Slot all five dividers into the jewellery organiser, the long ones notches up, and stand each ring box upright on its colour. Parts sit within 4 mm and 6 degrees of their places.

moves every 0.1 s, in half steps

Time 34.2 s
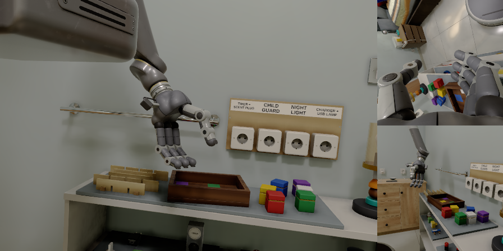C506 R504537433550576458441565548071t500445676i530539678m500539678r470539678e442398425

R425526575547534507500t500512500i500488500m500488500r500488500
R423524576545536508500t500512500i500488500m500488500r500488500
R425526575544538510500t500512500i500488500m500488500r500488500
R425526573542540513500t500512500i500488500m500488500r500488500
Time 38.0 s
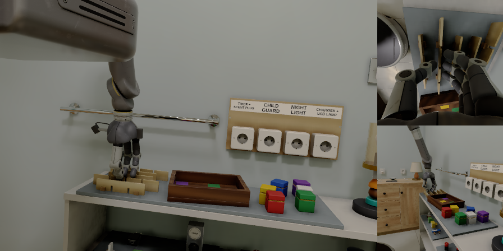C506 R451569487501599511517489598012t500481676i530516678m500516678r470516678e445412432

R498522500t500504500i500496500m500496500r500496500
R500514500t500505500i500495500m500495500r500495500
R500506500t500505500i500495500m500495500r500495500
Rt500505500i500495500m500495500r500495500
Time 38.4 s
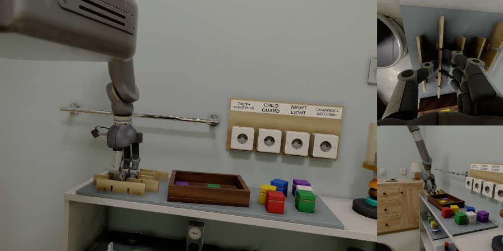C506 R451571487501599511517489598004t500485676i530512678m500512678r470512678e445415433

R500500500t500505500i500495500m500495500r500495500
Rt500504498i500498499m500498499r500498499
Rt500513494i500494497m500493497r500493497
R500498500t500522488i500489494m500489494r500489494
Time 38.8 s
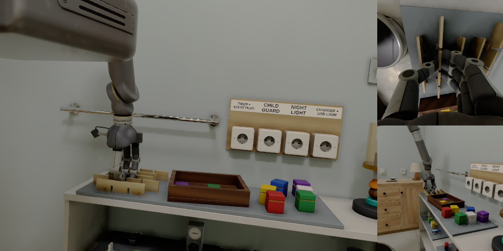C506 R451571487501599511517489598000t500487676i530510678m500510678r470511678e445415433

R500486500t500524487i500488494m500487494r500487494
R500472500t500524487i500487494m500487494r500486494
R500464500
R503460497500498500500t500523488
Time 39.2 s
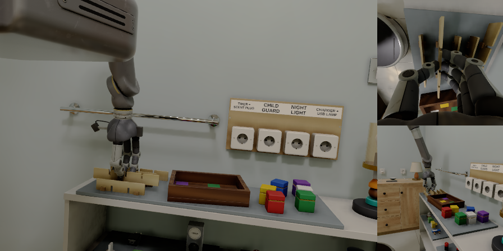C506 R451565487501599511517489598000t500488675i530510677m500510678r470510678e445411432

R516452498
R536446494500496502500
R570452490500494502500
R600468487499492502500
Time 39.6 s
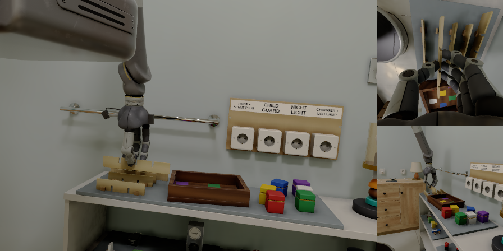C506 R462555485500599512513488598000t500488675i530510677m500510678r470510678e453401428

R614484486499492502500
R619494482501494504500
R621498482501494504500
R621500482501492504500
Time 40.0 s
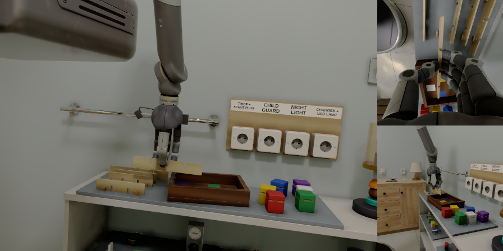C506 R488553481497599512508488599000t500488675i530510677m500510678r470510678e475400424

R619500482502492501500
R616500485502494501500
R601504484500494502500
R583506487500496502500e553520481
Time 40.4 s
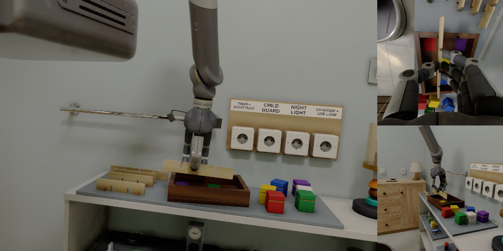C506 R512554478495599513503488599000t500488675i530510677m500510678r470510678e494403418

R556510493
R528512497
R512508499
R504502499
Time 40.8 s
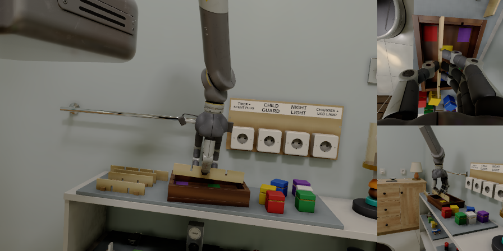C506 R518556477495599513503487599000t500488675i530510677m500510678r470510678e499406416

hold
hold
hold
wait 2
R500500502
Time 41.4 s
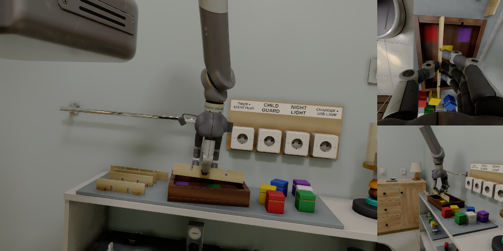C506 R518556477495599513503487599000t500488675i530510677m500510678r470510678e499406416

R502500508496498501500
R502502508
R501508504
R500512500498500500500
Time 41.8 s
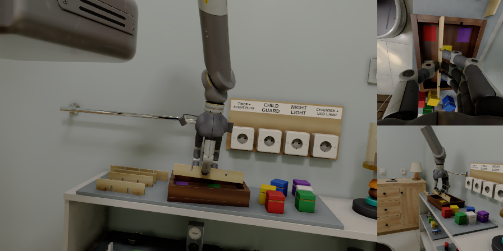C506 R518557479494599511502489599000t500488675i530510677m500510678r470510678e499408418

R500512500
R500510500
R502510500
R504508499501498498500
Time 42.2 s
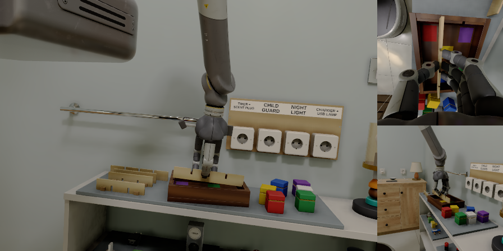C506 R518559479494599510502490599000t500488675i530510677m500510678r470510678e499410419

R504506499501498496500
R500504500499500496500
R500502500499502496500
R500502502
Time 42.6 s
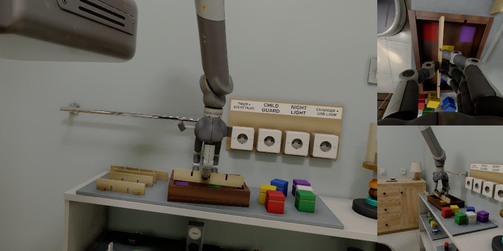C506 R518560479497599510501490599000t500488675i530510677m500510678r470510678e497411420

R500502502501502498500
R500504502i500488495
R500504500500502498500
R500508498499500496500
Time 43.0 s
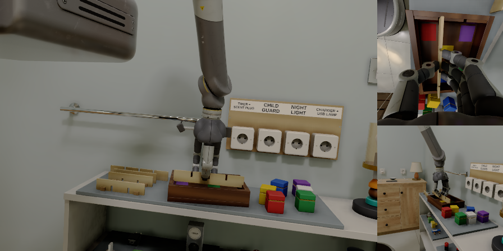C506 R518561479498599511503489599000t500488675i530510677m500510678r470510678e496411420

R500510498
R500512498
R500510500
R500510500
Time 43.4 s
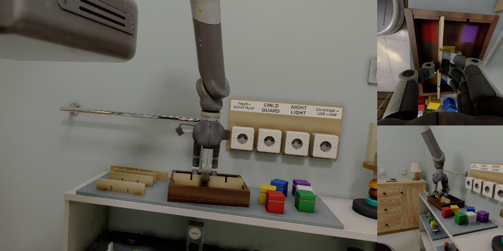C506 R518563479500599510502490599000t500488675i530510677m500510678r470510678e495412422

R500512500
R500512500
R500512500
R500510500
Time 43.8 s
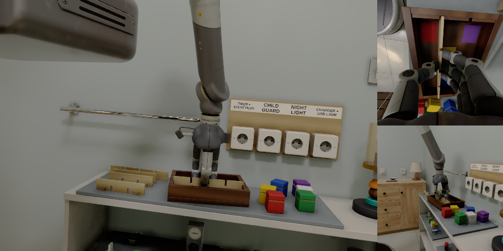C506 R518566479500599510502490599000t500488675i530510677m500510678r470510678e495414422

R500510500
R500510500
R500508500t500515493i500492497m500491496r500491496
R500506500t500504498i500498499m500498499r500498499
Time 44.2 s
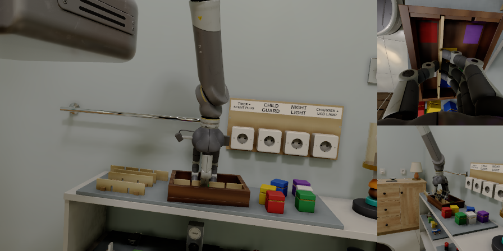C506 R518568479500599510502490599000t500488675i530510678m500510678r470510678e496416423

Rt500499500i500501500m500501500r500501500
R500504498t500498500i500502500m500502500r500503500
Rt500497500i500503500m500503500r500503500
Rt500497500i500504500m500504500r500504500
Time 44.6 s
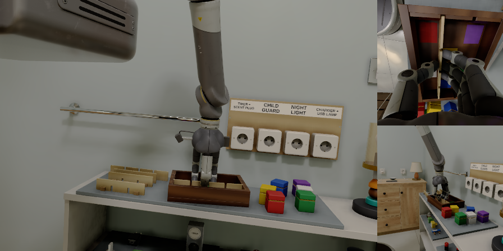C506 R518569479499599510502490599004t500485675i530512678m500512678r470513678e496417423

Rt500497500
R500498500i500503500m500503500r500503500
R500494500t500498500
R500482500
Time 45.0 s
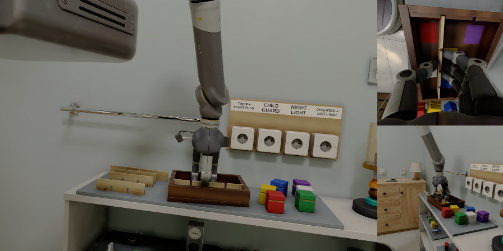C506 R518568479499599510502490599010t500482675i530516678m500516678r470516678e496416423

R498472500i500501500m500501500
R493468504502500500500
R482468512504502499500
R459472526508504498500
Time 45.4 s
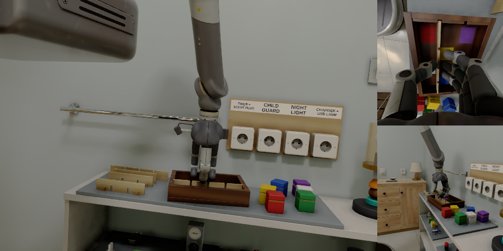C506 R516562480500599512503488599012t500482675i530516678m500517678r470517678e494411421

R436476542510504498500
R414486555512506497500
R406492563514508497500
R402498562514508499500
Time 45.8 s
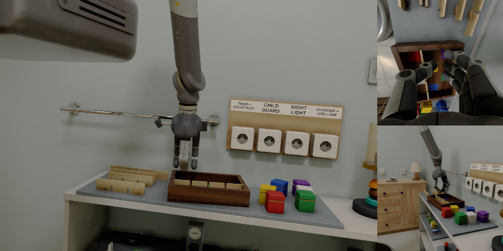C506 R499558491502598521507479598012t500482675i530517678m500517678r470517678e481407426

R402500562516506498500
R402502564516506498500
R402502564516506498500
R400502565516506498500
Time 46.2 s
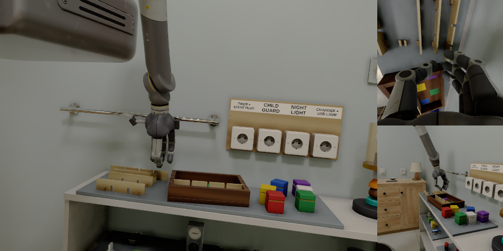C506 R478558506505595532512468594012t500482675i530517678m500517678r470517678e464410431

R404504562514506499500
R418512552510506500500
R434518544
R459524528
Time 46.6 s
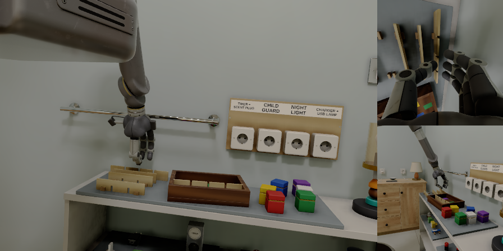C506 R459561518507592538515461591012t500482675i530517678m500517678r470517678e447417434

R480524513
R497514503
hold
hold
